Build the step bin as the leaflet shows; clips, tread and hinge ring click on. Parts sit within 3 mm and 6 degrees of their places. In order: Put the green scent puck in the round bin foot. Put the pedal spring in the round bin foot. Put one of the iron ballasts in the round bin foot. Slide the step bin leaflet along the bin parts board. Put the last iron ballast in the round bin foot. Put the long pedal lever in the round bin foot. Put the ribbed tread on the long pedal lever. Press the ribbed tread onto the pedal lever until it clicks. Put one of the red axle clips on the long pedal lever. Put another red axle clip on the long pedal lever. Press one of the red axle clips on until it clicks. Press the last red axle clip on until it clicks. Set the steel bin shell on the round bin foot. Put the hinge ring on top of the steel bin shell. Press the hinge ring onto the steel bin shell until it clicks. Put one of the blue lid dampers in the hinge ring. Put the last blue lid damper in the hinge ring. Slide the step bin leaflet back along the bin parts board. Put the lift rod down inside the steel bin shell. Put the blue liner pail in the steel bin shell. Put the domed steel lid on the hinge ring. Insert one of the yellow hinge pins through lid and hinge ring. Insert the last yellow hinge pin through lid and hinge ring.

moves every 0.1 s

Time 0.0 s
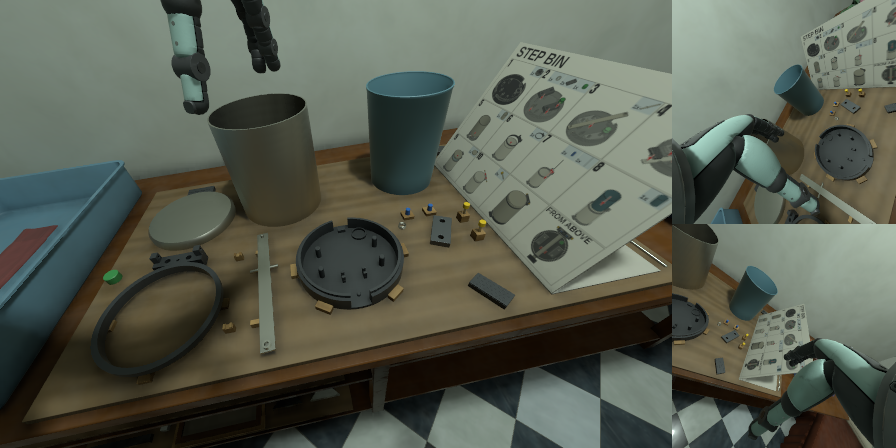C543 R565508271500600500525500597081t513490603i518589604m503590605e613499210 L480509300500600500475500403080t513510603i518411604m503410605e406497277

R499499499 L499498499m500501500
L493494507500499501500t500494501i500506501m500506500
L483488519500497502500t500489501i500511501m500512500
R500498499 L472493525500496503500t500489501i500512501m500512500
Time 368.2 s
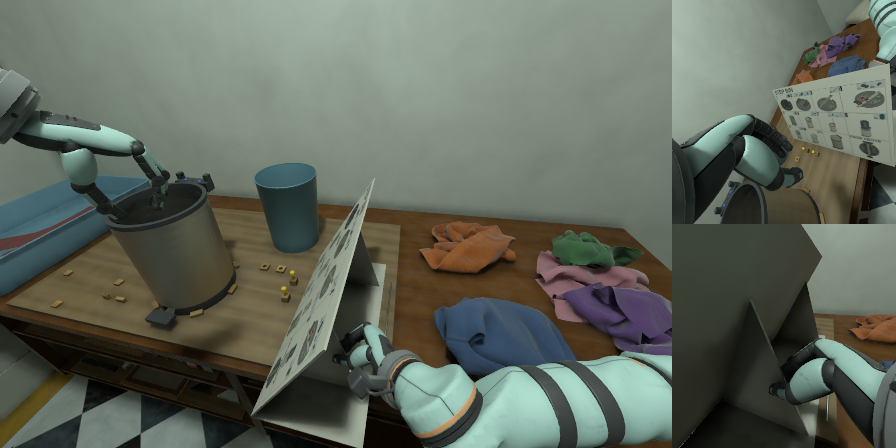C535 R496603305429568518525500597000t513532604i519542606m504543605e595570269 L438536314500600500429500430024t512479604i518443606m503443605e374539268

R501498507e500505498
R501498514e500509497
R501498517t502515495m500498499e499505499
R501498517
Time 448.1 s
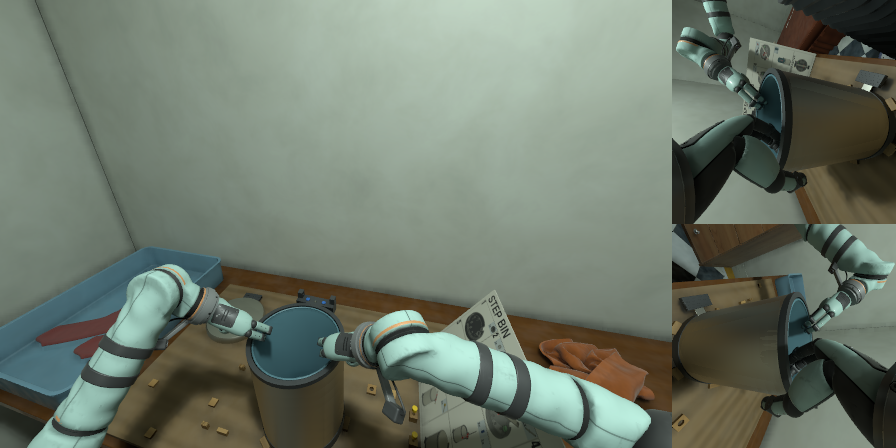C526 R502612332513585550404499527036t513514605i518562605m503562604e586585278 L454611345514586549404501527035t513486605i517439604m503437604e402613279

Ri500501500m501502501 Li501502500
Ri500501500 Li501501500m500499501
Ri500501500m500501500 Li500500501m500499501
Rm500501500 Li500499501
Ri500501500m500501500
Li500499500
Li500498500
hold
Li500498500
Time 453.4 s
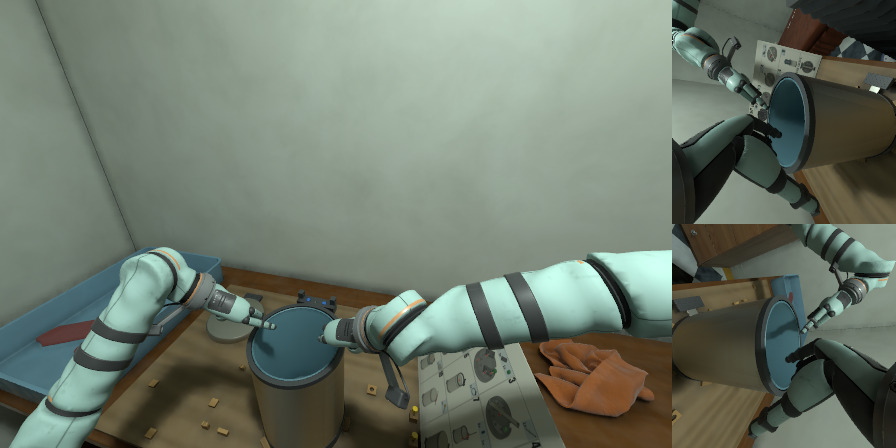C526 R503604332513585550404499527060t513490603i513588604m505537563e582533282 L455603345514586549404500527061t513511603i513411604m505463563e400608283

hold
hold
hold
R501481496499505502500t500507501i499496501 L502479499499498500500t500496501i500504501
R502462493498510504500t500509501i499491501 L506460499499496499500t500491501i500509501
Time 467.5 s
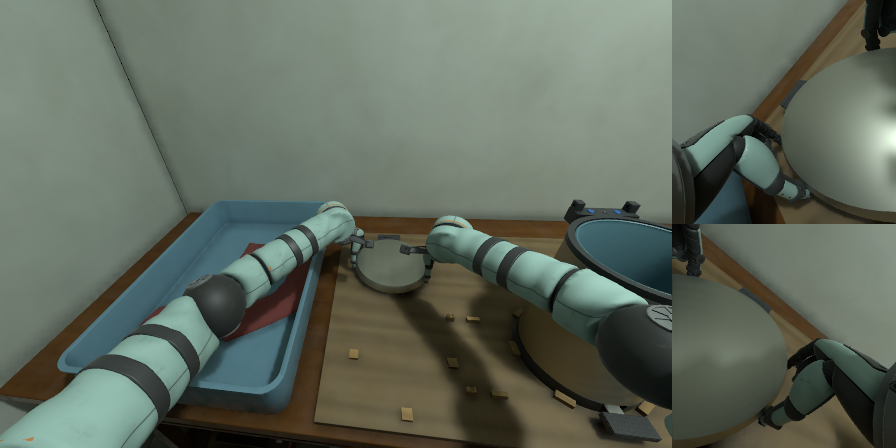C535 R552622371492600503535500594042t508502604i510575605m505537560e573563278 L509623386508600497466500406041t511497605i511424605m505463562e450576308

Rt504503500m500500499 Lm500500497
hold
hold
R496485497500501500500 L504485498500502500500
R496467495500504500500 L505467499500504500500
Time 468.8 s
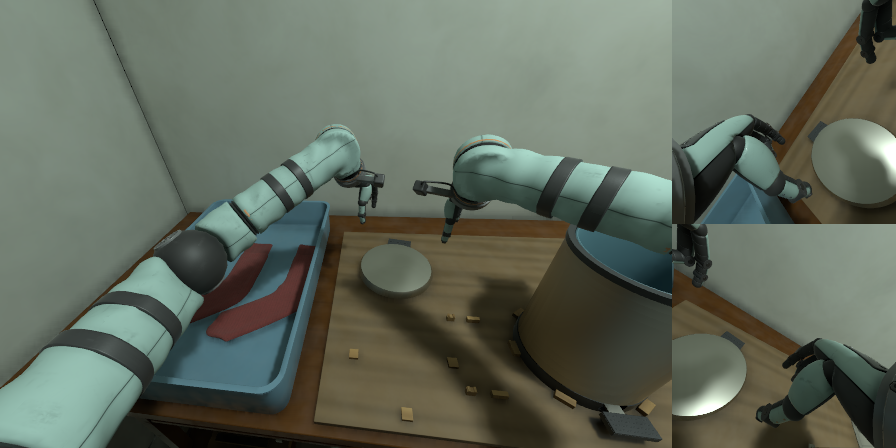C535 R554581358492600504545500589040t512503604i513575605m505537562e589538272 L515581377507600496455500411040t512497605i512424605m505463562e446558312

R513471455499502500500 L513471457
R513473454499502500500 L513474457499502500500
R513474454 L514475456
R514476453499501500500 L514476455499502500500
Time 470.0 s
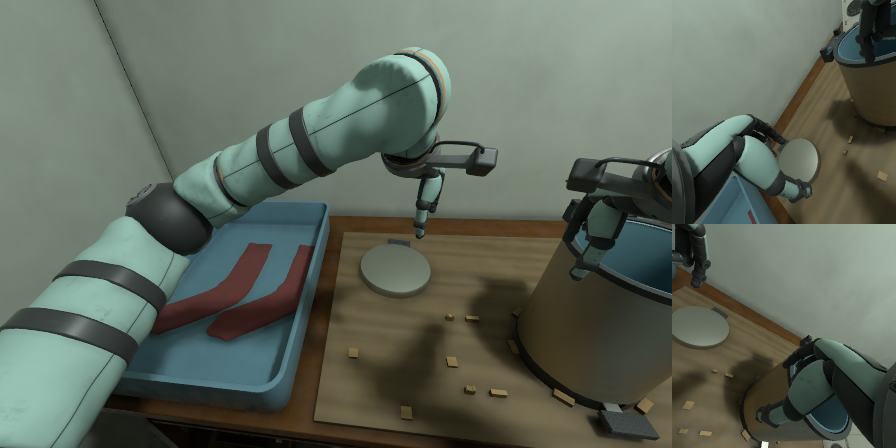C535 R569554307492600505551500586041t512503604i513575605m505537562e616518235 L531554329507600495450499413040t512497605i512424605m505463562e447540312

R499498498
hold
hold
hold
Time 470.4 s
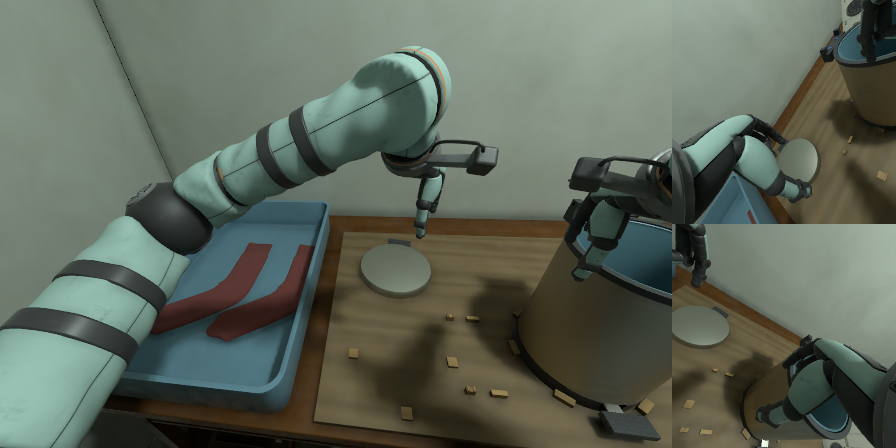C535 R569554306492600504551501586041t512503604i513575605m505537562e616518234 L531554328507600495450499414040t512497605i512424605m505463562e447540312

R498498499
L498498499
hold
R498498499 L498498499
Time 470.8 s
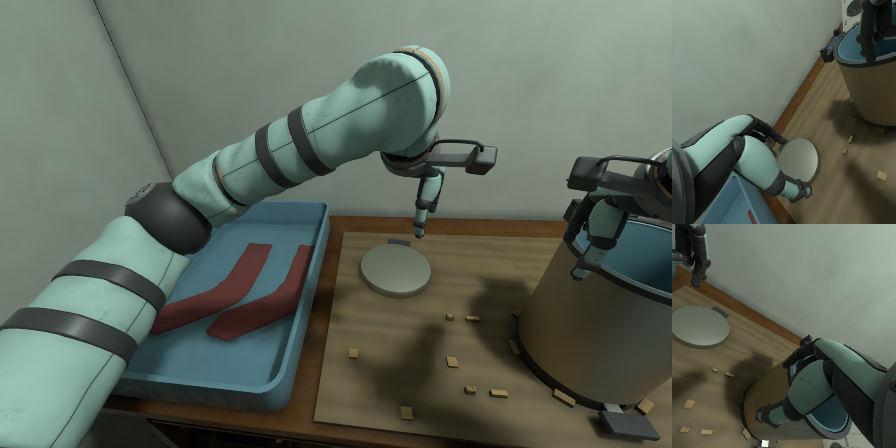C535 R568554306492600504551501586041t512503604i513575605m505537562e616518235 L530554328507600495450499414040t512497605i512424605m505463562e447540312

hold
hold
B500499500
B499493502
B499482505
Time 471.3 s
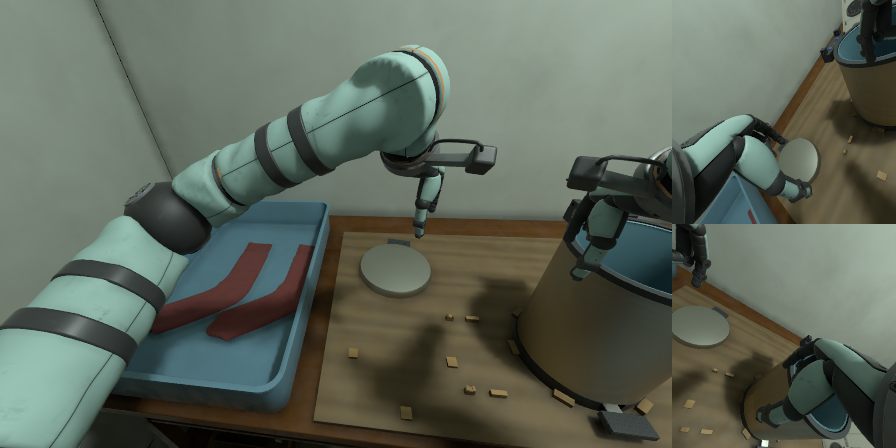C535 R568554306492600504551500586041t512503604i513575605m505537562e617517234 L530554328507600495450499414040t512497605i512424605m505463562e448540311

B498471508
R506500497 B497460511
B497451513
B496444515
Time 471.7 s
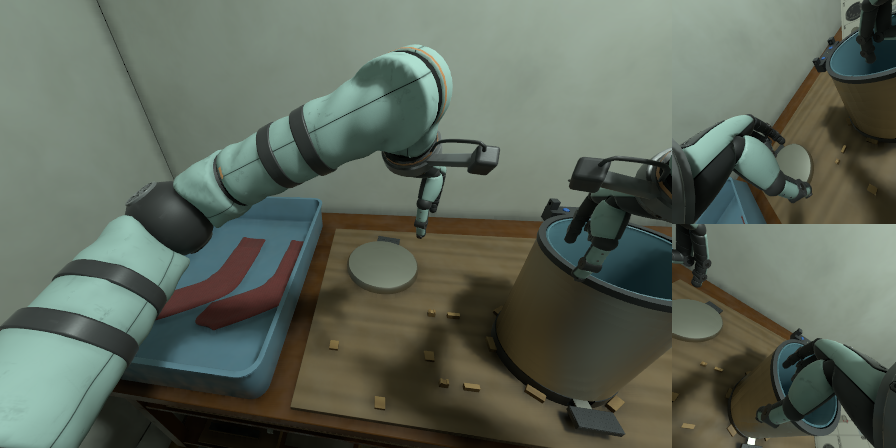C535 R569554306492600504551500586041t512503604i513575605m505537562e617518234 L531554328507600495450499414040t512497605i512424605m505463562e448540312

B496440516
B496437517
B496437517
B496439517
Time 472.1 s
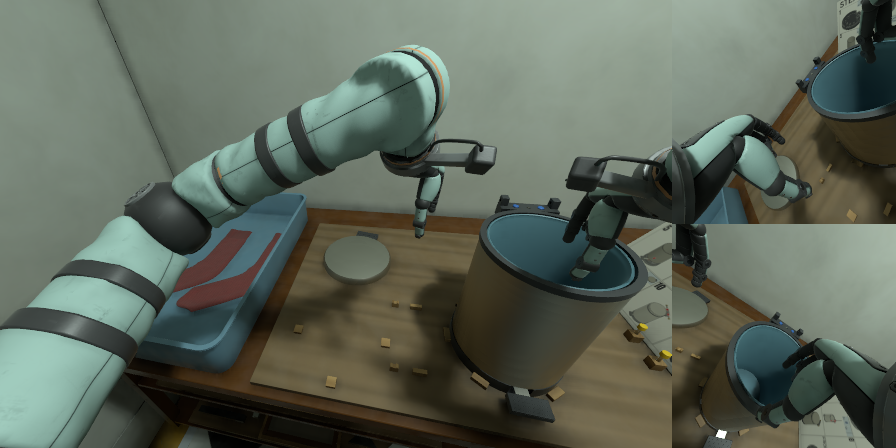C535 R568554306492600504551500586041t512503604i513575605m505537562e616518235 L530554328507600495450499414040t512497605i512424605m505463562e447540312

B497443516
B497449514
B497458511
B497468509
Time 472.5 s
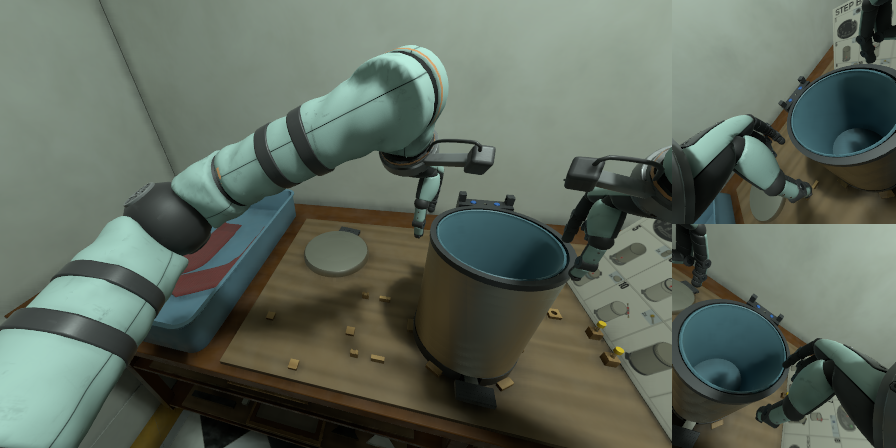C535 R568554306492600504551501586041t512503604i513575605m505537562e614518235 L530554328507600495450499414040t512497605i512424605m505463562e445540312

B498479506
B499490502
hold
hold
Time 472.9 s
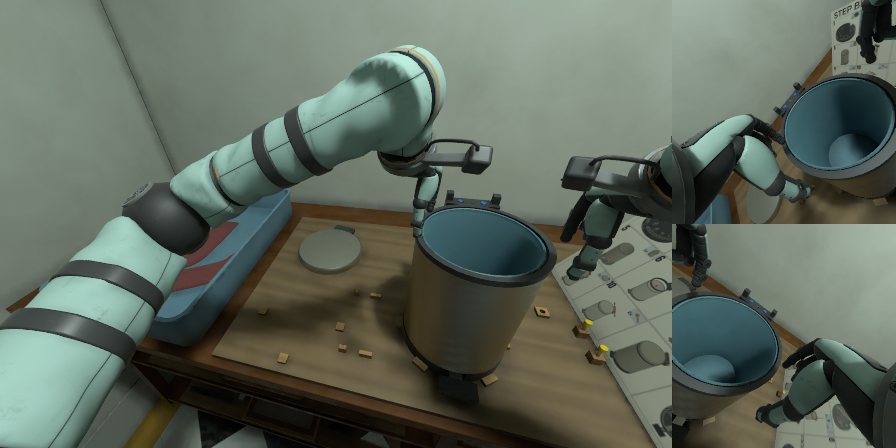C535 R567554307492600504551500586041t512503604i513575605m505537562e614517236 L529554329507600495450499414040t512497605i512424605m505463562e445540312

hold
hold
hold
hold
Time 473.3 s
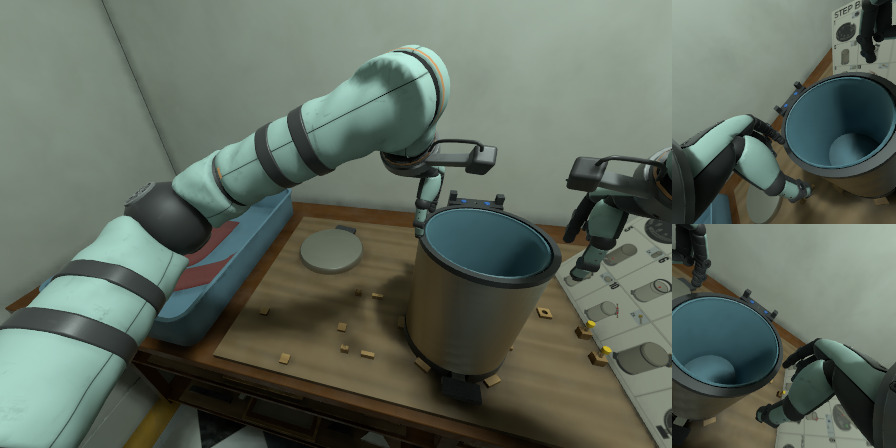C535 R568554306492600504551500586041t512503604i513575605m505537562e616518235 L530554328507600495450499414040t512497605i512424605m505463562e447540312

hold
hold
R500498504503500498500 L500499504503500498500
R503498508506500496500 L503500508505500496500
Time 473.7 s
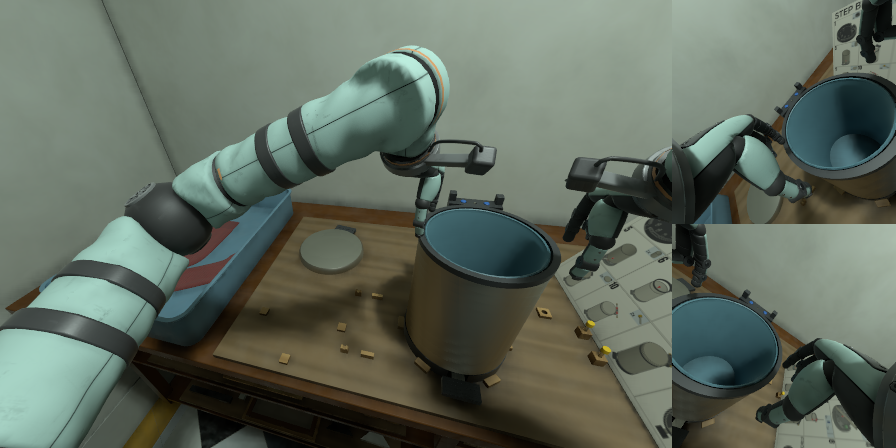C535 R569554307493600506551498586041t512503604i513575605m505537562e616518235 L531554329508600497450501414040t512497605i512424605m505463562e447540312

R504499509506500495500 L504501509506500495500
R504498509506500495500 L504500509507500495500
R503498509507500495500 L504500509507499495500
R503498509507499495500 L503500509506499495500
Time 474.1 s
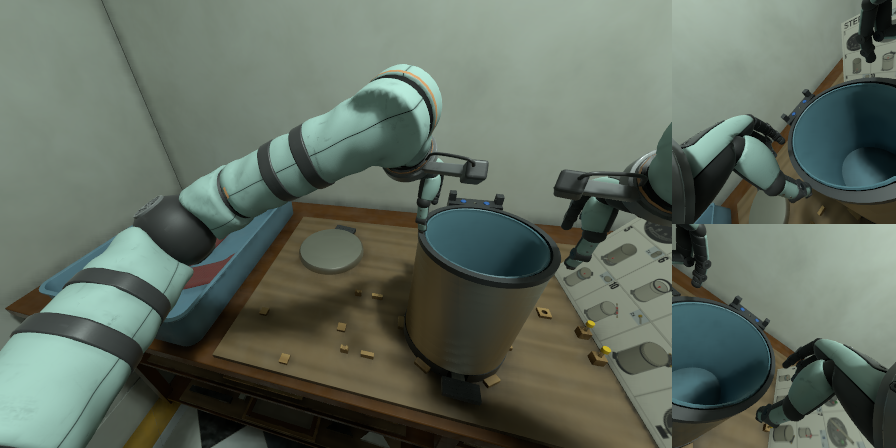C535 R571554312501599515550486586041t512503604i513575605m505537562e616519236 L533555334515599506451513414040t512497605i512424605m505463562e446545312

R503499509506499495500 L503500508506500495500
R503499508505500496500 L503500507506500496500
R502501505504500497500 L501503505504500497500
R501504502 L500505502502500498500
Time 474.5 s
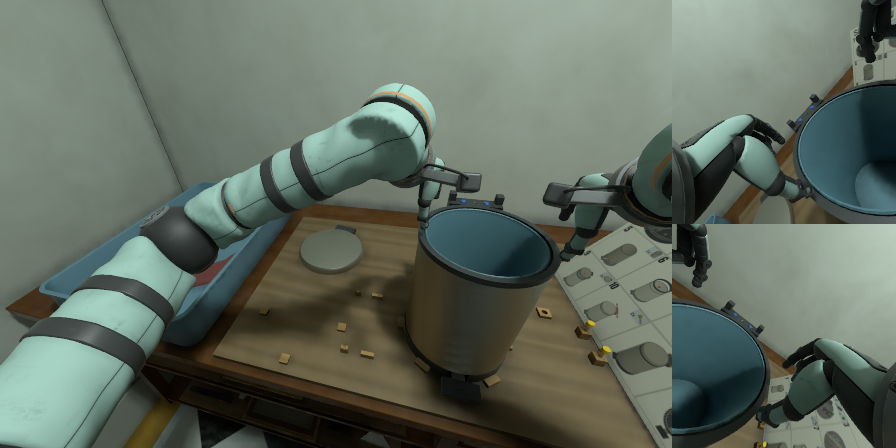C535 R573554316507597523548477585041t512503604i513575605m505537562e616521237 L535556338521597513452522415040t512497605i512424605m505463562e446549313

hold
R499499499501500500500
hold
hold
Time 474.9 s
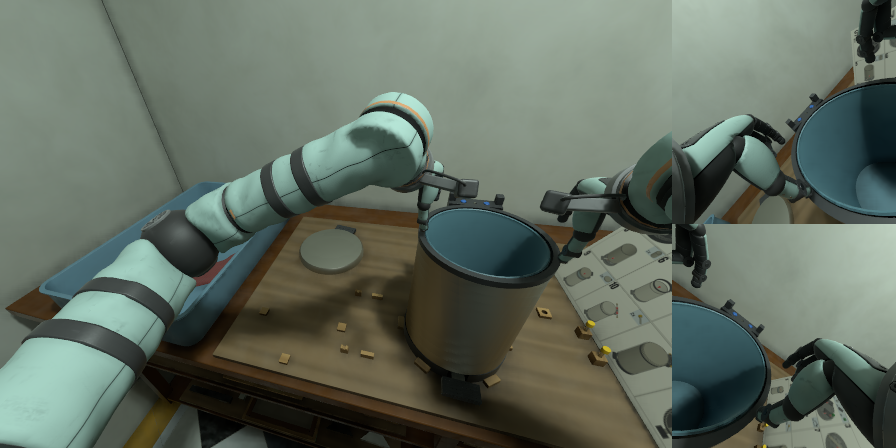C535 R573555316507597524548476584041t512503604i513575605m505537562e616521238 L535557338522597514452523415040t512497605i512424605m505463562e446550313

R499499499498500501500
R499499500496500503500
R499498500496499503500
R499498499497499502500
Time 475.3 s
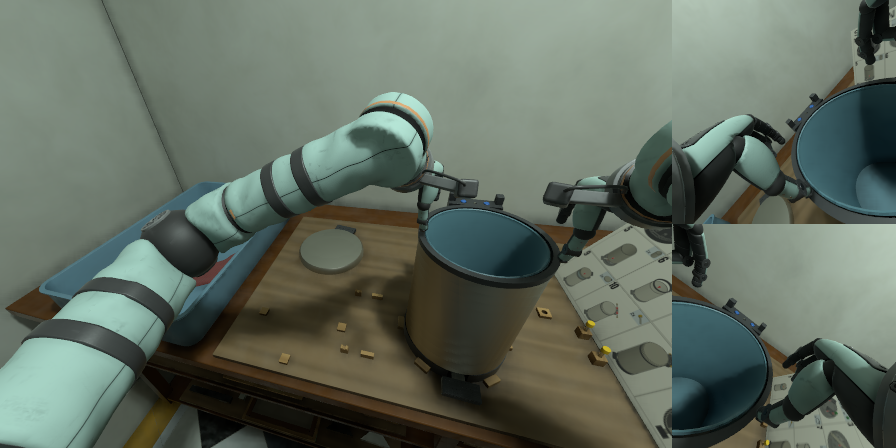C535 R573555316504598519548481586041t512503604i513575605m505537562e616521238 L535557338522597514452523415040t512497605i512424605m505463562e446550313

R499498499498500501500
hold
hold
hold
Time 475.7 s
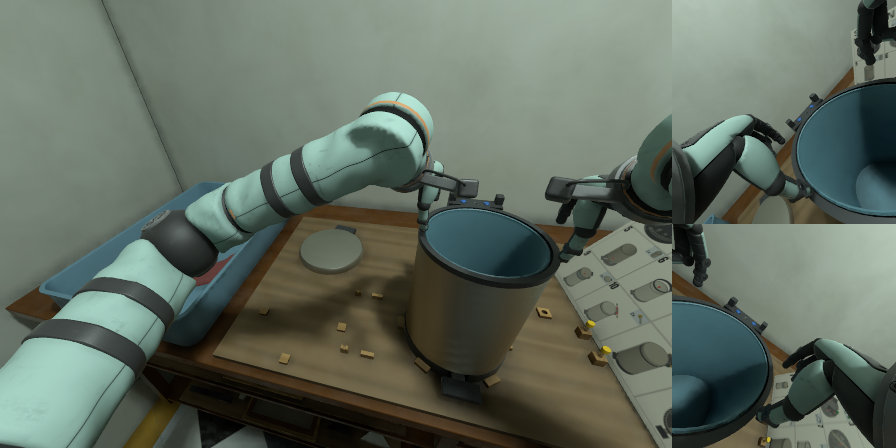C535 R573555316503598518548483586041t512503604i513575605m505537562e616521238 L535557338522597514452523415040t512497605i512424605m505463562e446550313

B500506498
B501517493
B502528489
B502538485
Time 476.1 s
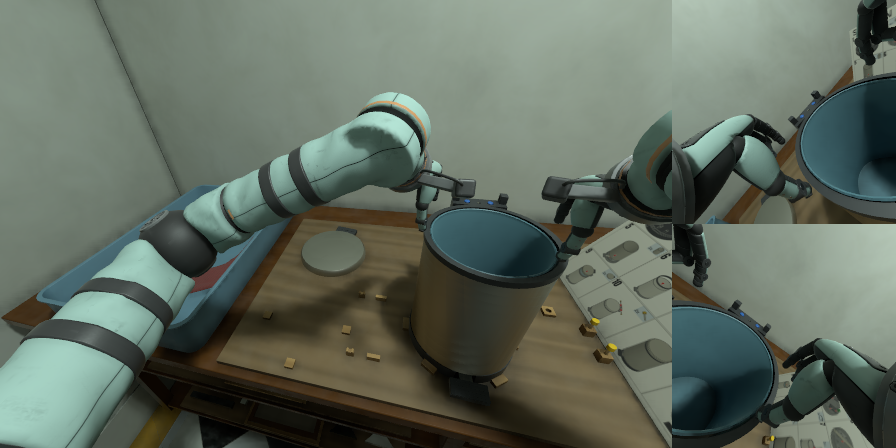C535 R572555317502598518548483586041t512503604i513575605m505537562e616521239 L534557338521597514452523415040t512497605i512424605m505463562e445550312

B503547482
B504555479
B504560477
B505563475
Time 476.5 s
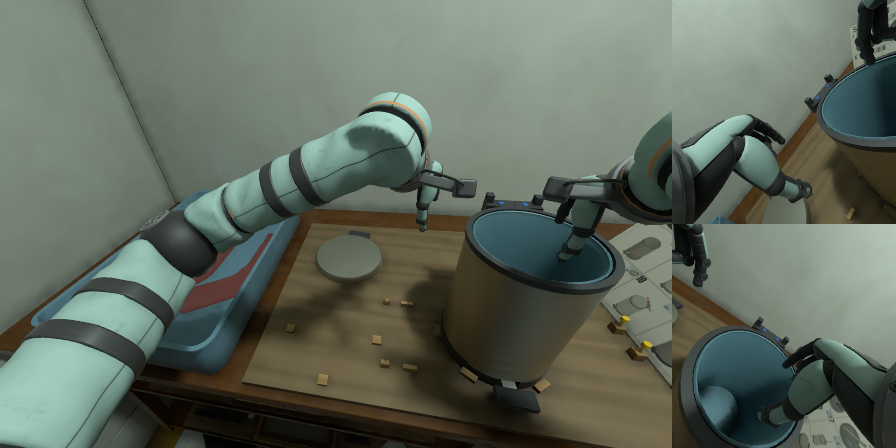C535 R573555317503598518548483586041t512503604i513575605m505537562e619521239 L535557338522597514452523415040t512497605i512424605m505463562e447550311

B505563475
B504562476
L500499499 B504559477
B504553479
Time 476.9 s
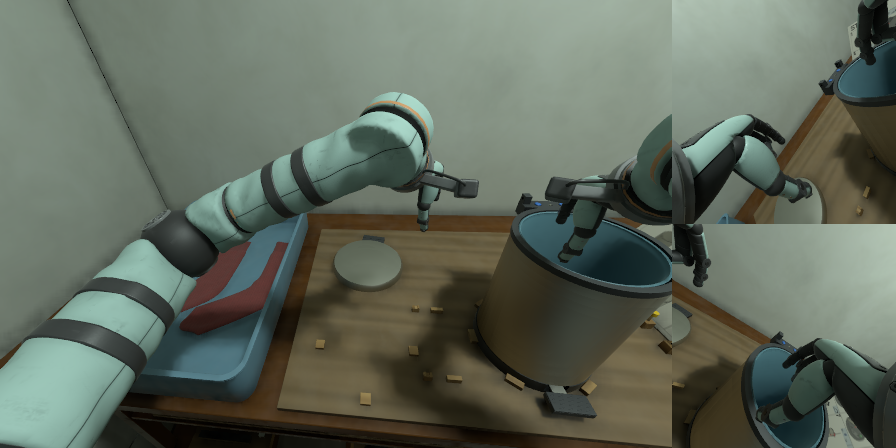C535 R573555316503598518548483586041t512503604i513575605m505537562e617521238 L535557338522597514452523415040t512497605i512424605m505463562e446550313

B503546482
B502537486
B502526490
B501515494
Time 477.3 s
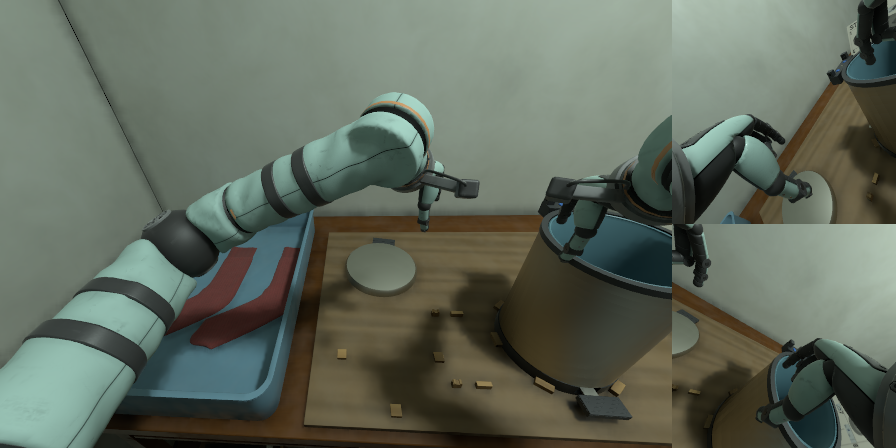C535 R573555316503598518548483586041t512503604i513575605m505537562e619521237 L536557338522597514452523415040t512497605i512424605m505463562e448550312

hold
hold
hold
hold
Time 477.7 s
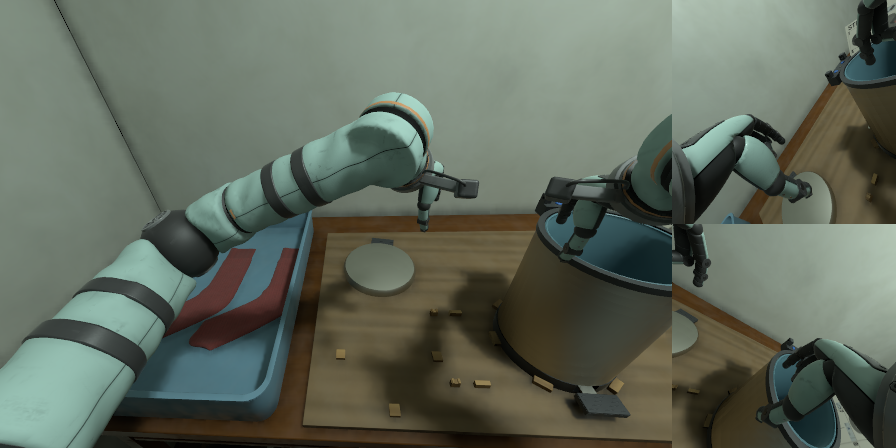C535 R573555316502598518548483586041t512503604i513575605m505537562e615521238 L535557338522597514452523415040t512497605i512424605m505463562e445550313

hold
R489509512499500500500 L488511512499500501500
R482520525499500501500 L481524524498500502500
R478525534498500501500 L477531532497499502500
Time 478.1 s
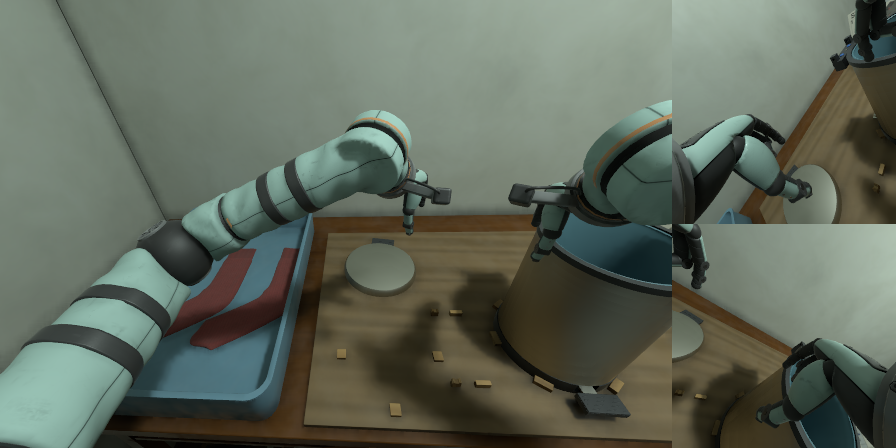C535 R568561324502599516549485586041t512503604i513575605m505537562e613523245 L530564345520597512452520415040t512497605i512424605m505463562e442554313

R476526536498500501500 L476533534496499502500
R474523538499499502500 L475533534497500502500
R474517539499499502500 L476533533497500502500
R475511541499500502500 L476533532497499502500
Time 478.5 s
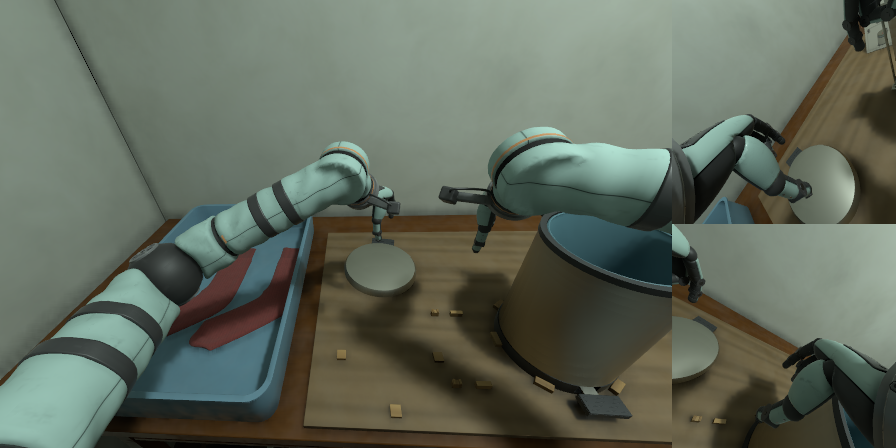C535 R557571341499599512548490587041t512503604i513575605m505537562e602529260 L520580361516598506452513413040t512497605i512424605m505463562e436563312

R475508543499500502500 L476533533497499503500
R477513541499499502500 L476534534497499503500
R480522538499499502500 L476534534497499502500
R486533529499500501500 L477533533497499502500
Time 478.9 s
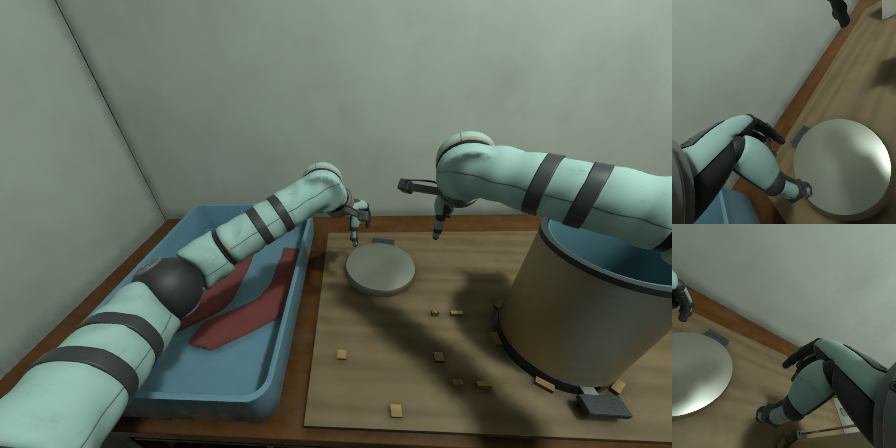C535 R549578357497600509548494588041t512503604i513575605m505537562e586536273 L510594374513599501452508412040t512497605i512424605m505463562e435568310

R491542519499500501500 L477533532498499503500
R496548511499499502500 L479532530498499503500
R500549506499499502500 L482531526498500502500
R501547504499500502500 L489527516498500502500
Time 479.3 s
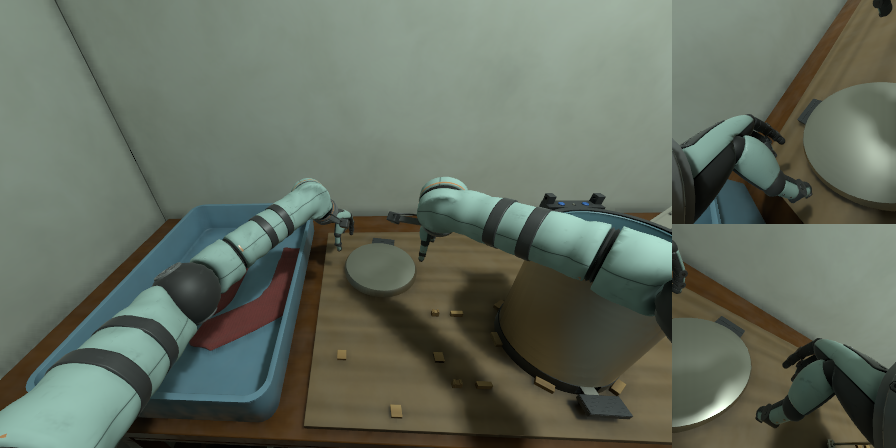C535 R546601364494600505547498588041t512503604i513575605m505537562e579549277 L500611389509600496453501412040t512497605i512424605m505463562e441571310

R500543503499500502500e488524503 L495521507
R500533501 L498510501500499501500
R500523499
R501511498500500500500
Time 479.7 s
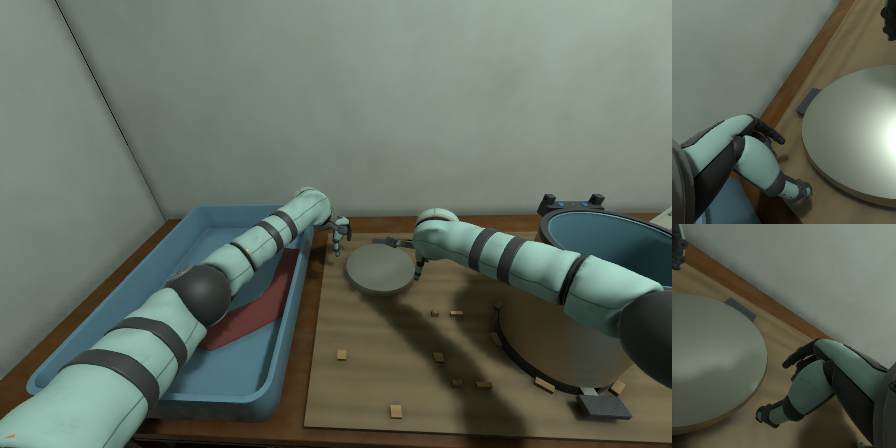C535 R546615365493600504547500588041t512503604i513575605m505537562e576558278 L499616391508600496453500412040t512497605i512424605m505463562e444572310

R500502498
hold
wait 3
R501497498 L501497497
R502497498 L502497497
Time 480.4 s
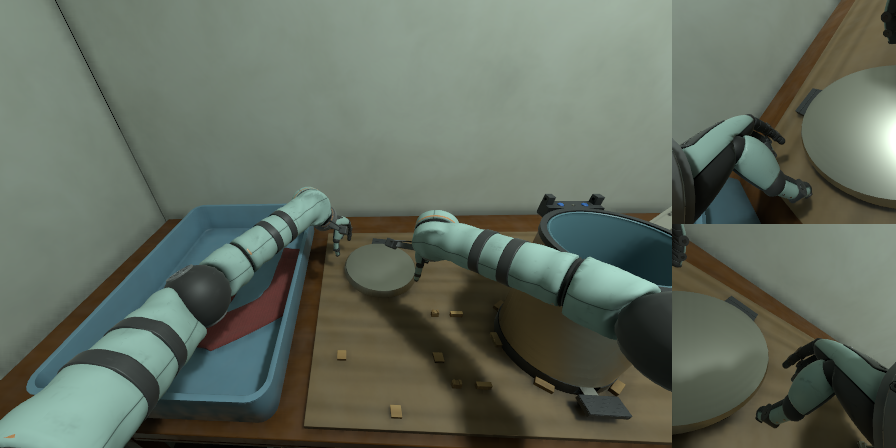C535 R546616365493600504547500588041t512503604i513575605m505537562e576558278 L499616391508600496453500412040t512497605i512424605m505463562e445572310

hold
hold
hold
R501509499500499500500 L500508497
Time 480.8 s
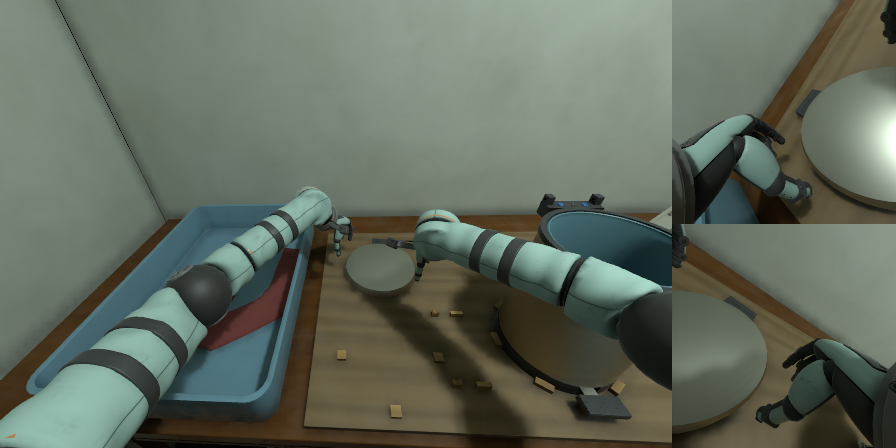C535 R547615365493600504547500588041t512503604i513575605m505537562e576558278 L500616391508600496453500412040t512497605i512424605m505463562e445572310

R502519500 L500518495500499500500
R501520500500499500500 L501519496
R499515500 L502515496
R496510500 L504510495
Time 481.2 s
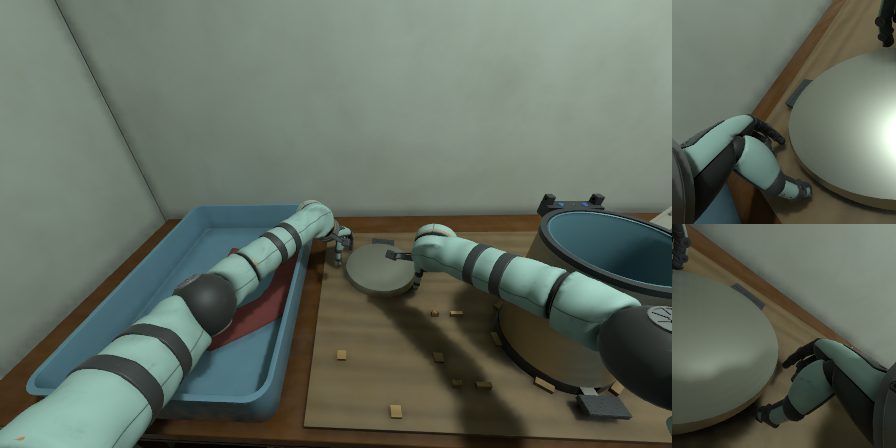C535 R547625366493600503546500589041t512503604i513575605m505537562e574563278 L500625389508600495454500411040t512497605i512424605m505463562e446576309

R494505501 L505505494
R494501501 L506501494
R494498501 L506498495
R494498501 L506497495
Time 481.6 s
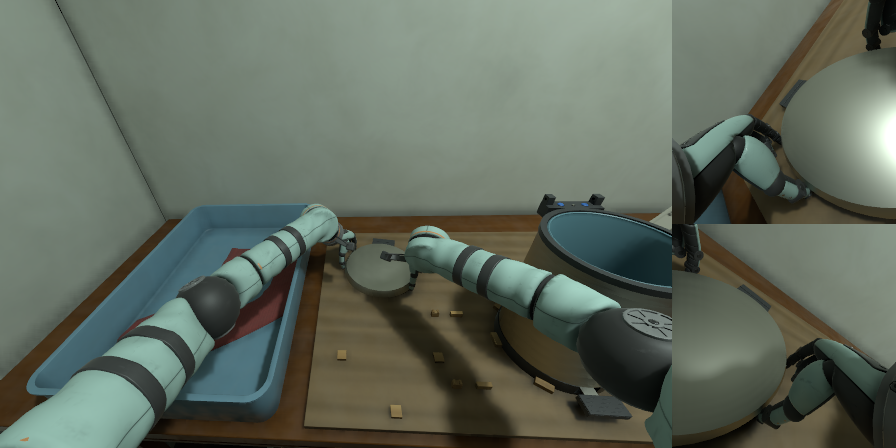C535 R544626368493600504546500589041t510502604i512576605m505537562e570565279 L503626388508600496454500411041t511497605i511424605m505463562e447577308

R494498501 L506498494t501500500
Rt504501500
Rt505501501 L504497496t504500500i503502501
Rt505502501 Li503503501
Rt506502501 Lt505500500
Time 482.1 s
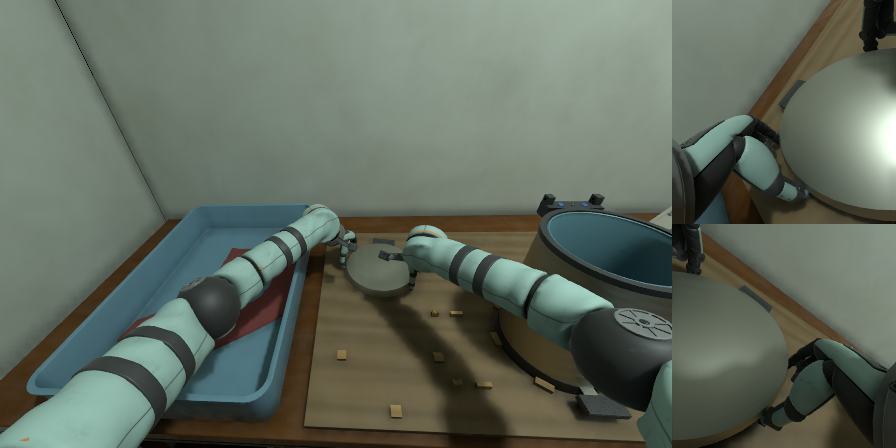C535 R544626368493600504546500589042t508502604i510576605m505537562e568565279 L503626388507600496455500411041t510497604i510423605m505463562e447577308

R496497498 Li504504501
R496494498t507502501i503499501 L504494496t505500500
R496491499t508502501i504499501 L504490496t506500500i504504501
R496489499 L504488495
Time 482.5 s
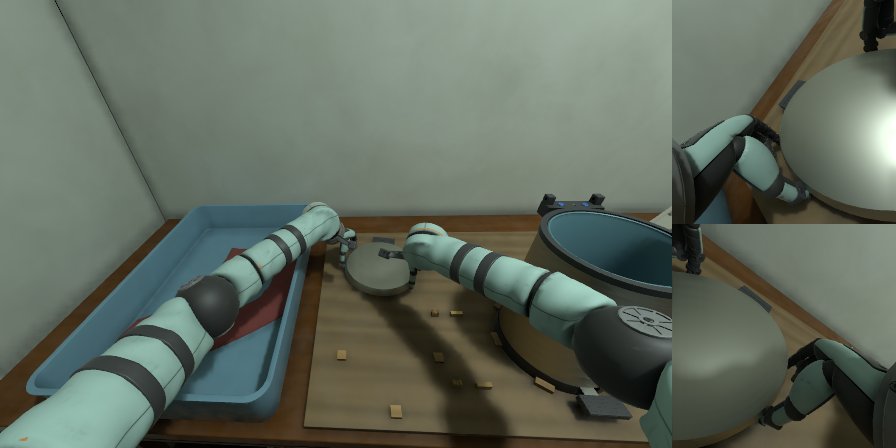C535 R544624368493600503546500589042t508502604i511576605m505537562e568564279 L503624388507600496455500411042t510498604i510423605m505463562e447576308

R496489498t509502501 L504489495t507499501i505504501
Ri505498501 Li505505501
Rt510502500
Rt511501500 Lt507498500i505505501
Lt507499500i506504501
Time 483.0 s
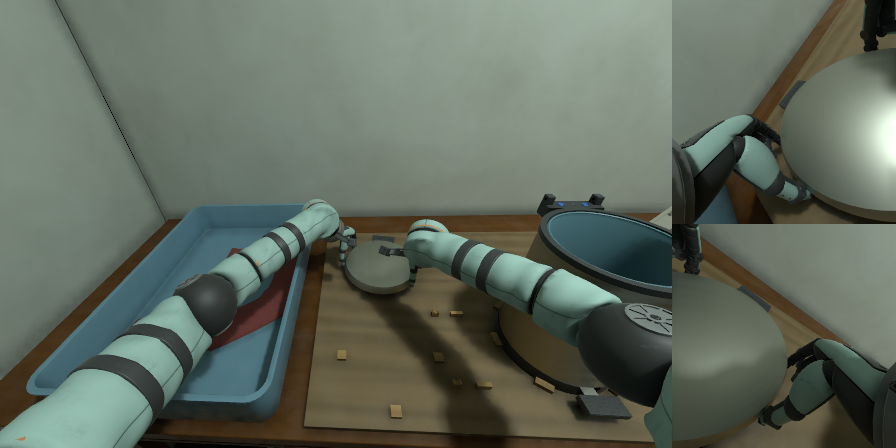C535 R544623368493600503546500589042t509502604i512576606m505537562e569563279 L503623388507600496455500411042t511498605i510424605m505463562e446576309

R496495498t512503500 L505494495
R496488498t512504500i504498500 L505487495t508498500i507505501
R495480498t513504500 L505480495t508497500
R494475499500500501500t513504500i504498500 L505475495
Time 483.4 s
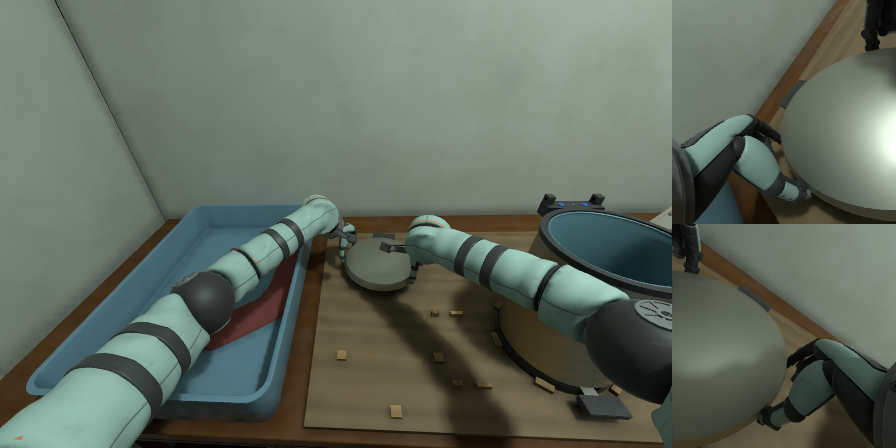C535 R544619368493600504546500589042t510502604i513576605m505537562e571561279 L503619388507600496455500411042t512498604i512424605m505463562e445574309

R495473499t513505500 L506473495500502499500t507497500i506505500
R495472498t514505500e498485502 L506471495t507497500
R494470498 L506469496
R494467499500501501500t515506500 L507467496500502499500t507496500
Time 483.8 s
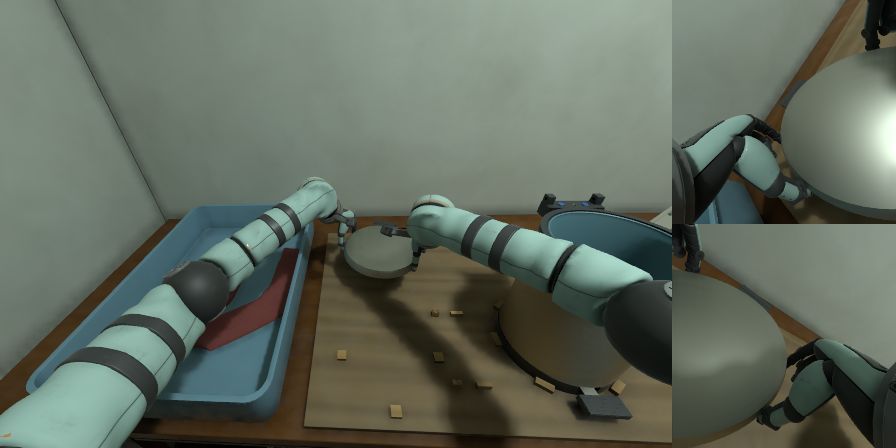C535 R544608368494600503546500589042t511502604i513576605m505537562e572554279 L503608388507600496455500411041t513498604i513424605m505463562e444570310

R495466498 L507466494500503499500
R496465495 L508465491
R498465490t515507500 L510465486i505507501
R501467482501501501500 L514467479500502499500e496487502
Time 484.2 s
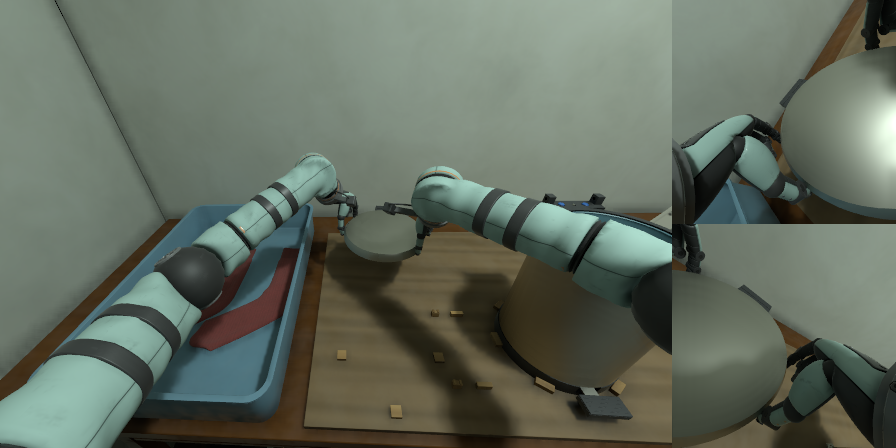C535 R545594365494600503547500588042t511502604i513576605m505537562e576547278 L503594387507600496454500411041t513497604i513423605m505463562e443564311

R505471475 L517470472500503499500
R507474470500501501500t514508500e525482488 L519474466i506508502
R509477467t514508501e526483486 L520476463
R509480466e524483485 L521479462499503499500
